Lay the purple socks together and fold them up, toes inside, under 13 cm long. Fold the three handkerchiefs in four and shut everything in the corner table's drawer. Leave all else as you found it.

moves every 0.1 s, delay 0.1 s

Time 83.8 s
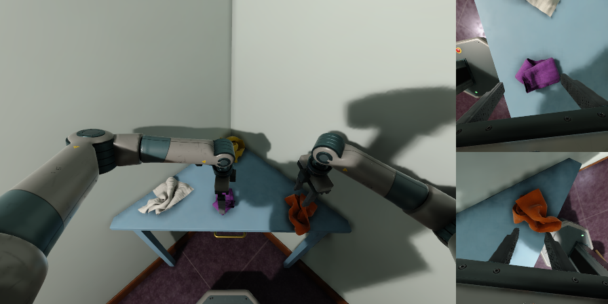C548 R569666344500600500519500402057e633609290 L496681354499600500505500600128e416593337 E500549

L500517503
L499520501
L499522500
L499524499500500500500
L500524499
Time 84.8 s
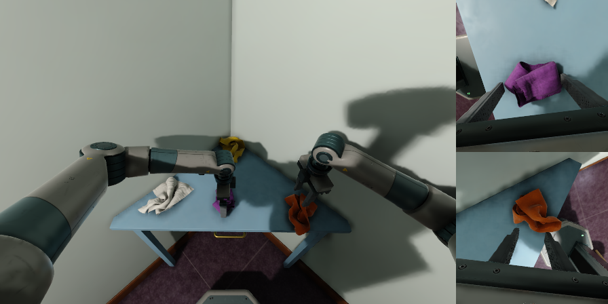C548 R569666344500600500519500402057e633609290 L496697356500600500503500600128e419601334 E500549

hold
L499500499
L499500499500500500496
hold
hold
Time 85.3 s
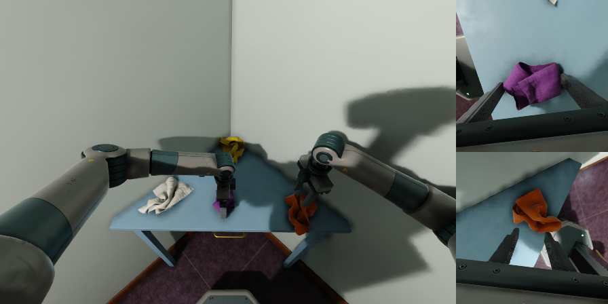C548 R569666344500600500519500402057e633609290 L496698356500600500503500600124e419602334 E500549

hold
L499499499500500500490
L499499499500500500490
L499499499500500500503
hold
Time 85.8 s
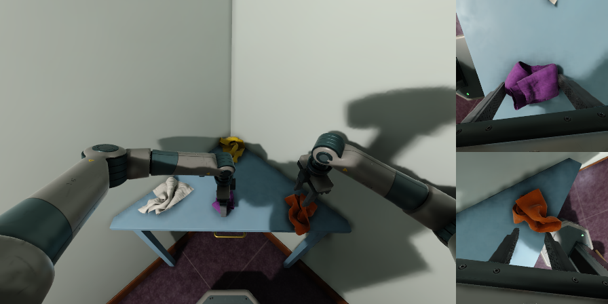C548 R569666344500600500519500402057e633609290 L496698356500600500503500600117e419602334 E500549

L499500499500500500490
hold
hold
L499499498500500500497
hold
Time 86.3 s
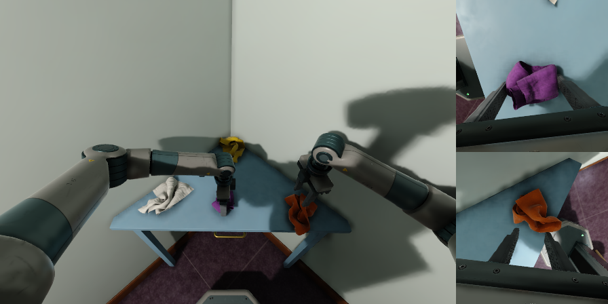C548 R569666344500600500519500402057e633609290 L496699356500600500503500600104e419602334 E500549

hold
hold
L499499499500500500490
L499499499500500500490
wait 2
L500500499500500500492
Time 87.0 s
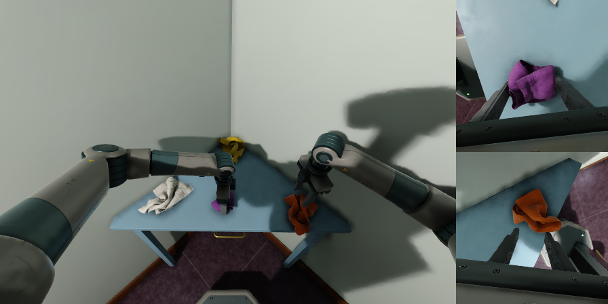C548 R569666344500600500519500402057e633609290 L496698356500600500503500600094e419602334 E500549

hold
hold
L499499498
L499499498501500499497
hold
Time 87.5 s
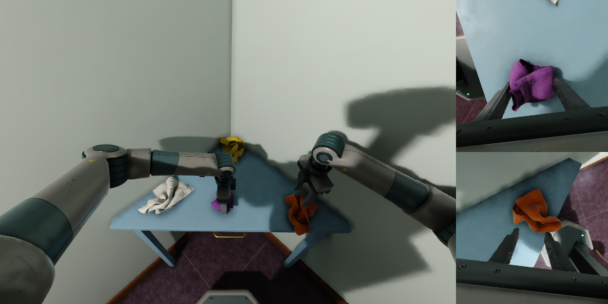C548 R569666344500600500519500402057e633609290 L496699356500600500503500600084e420602333 E500549

hold
L499499499500500500500
hold
hold
hold
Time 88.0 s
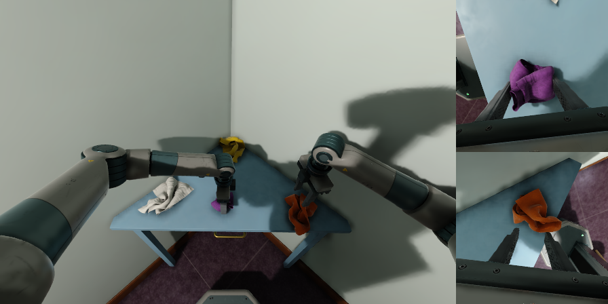C548 R569666344500600500519500402057e633609290 L496699356500600500503500600084e419602333 E500549

hold
R496500496
R492502492501501500500
R484505484502502499500e492513497
R477508478503503499497
R469511471504504499500
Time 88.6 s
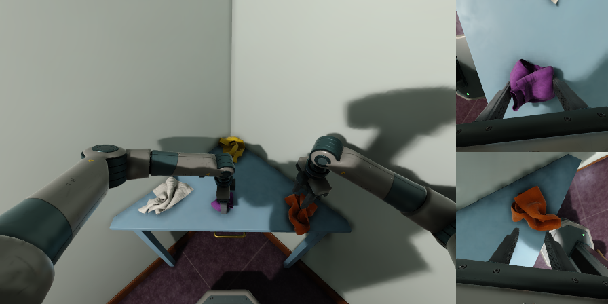C548 R565668341501600501518501402054e632612289 L496698356500600500503500600084e419602333 E500549

R463514467505505499500e483522497
R458516464506505498500e481518503
R455518463507505498497e478516508
R454519464507506497500e476511517
R454520467507506498500e473507523
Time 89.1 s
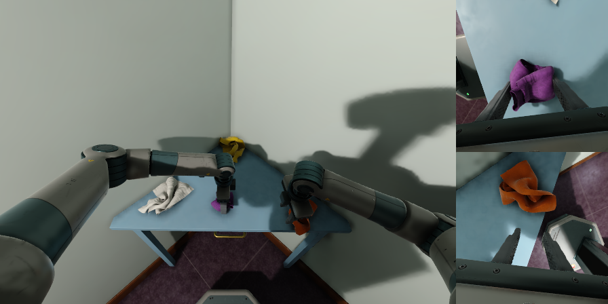C548 R550674328504599509511509401051e625619290 L496698356500600500503500600084e419602334 E500549

R456520472507506498500e470503529
R458520478508505498496e466502531
R460520484509504497500e463503531
R462521489510504497500e459504531
R462523493513504496500e453505531
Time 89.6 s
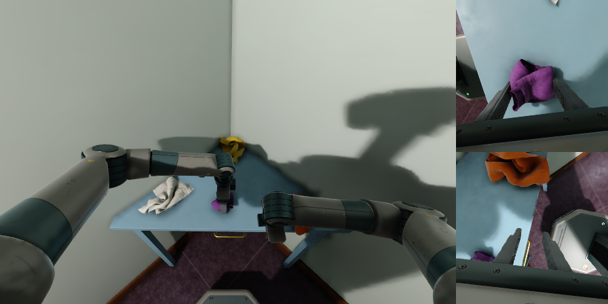C548 R534683320509598520505520402047e612621302 L496698356500600500503500600084e419602333 E500549

R462525494515504496496e447507530
R461528495518504495500e439509527
R460530495519504495500e431511524
R459531495521505495500e422508523
R459531496521505495496e413502525
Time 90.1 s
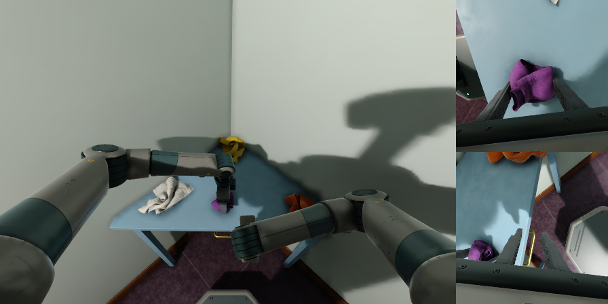C548 R517696318519588543501544410039e588625312 L496698356500600500503500600084e420602333 E500549

R461529497522506495500e407500520
R463529498522506495500e408501511
R467527498521506495500e415505499
R469525498519505496497e425509488
R473521497517505496500e437510483
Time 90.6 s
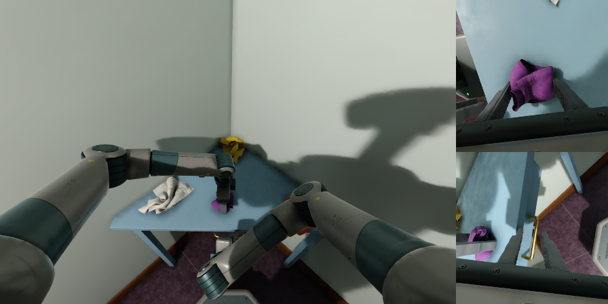C548 R505706318528573563499566425036e554627316 L496698356500600500503500600084e420602333 E500549

R478517498514504497500e449510481
R483513498511503498500e463508484
R488509498507502499500e475506488
R493505499
R497502499502501500500
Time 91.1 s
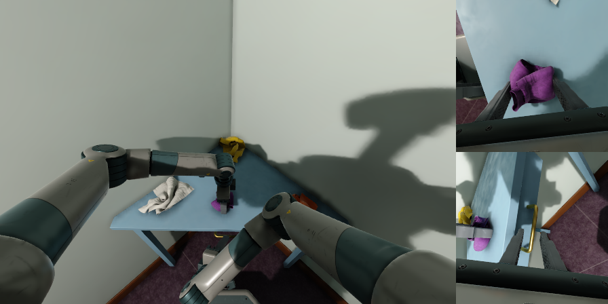C548 R498711318533562572498576435036e538630310 L496698356500600500503500600084e420602334 E500549

hold
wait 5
R502500499
hold
hold
hold
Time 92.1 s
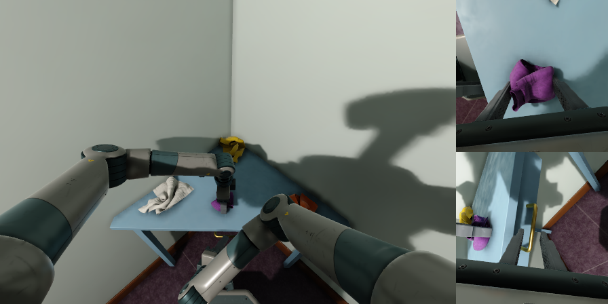C548 R498712318533561572498577436036e538630309 L496698356500600500503500600084e420602334 E500549

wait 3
R501499500
R502502503
R504505508e499494506
R506511515
R508516521500500500497
R510519524
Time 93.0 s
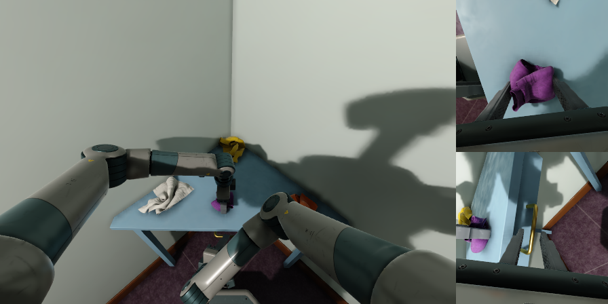C548 R500716322534561572498577436033e538629311 L496698356500600500503500600084e420602334 E500549

R510520526500500500497
R509517522
R507513518
R505508510
hold
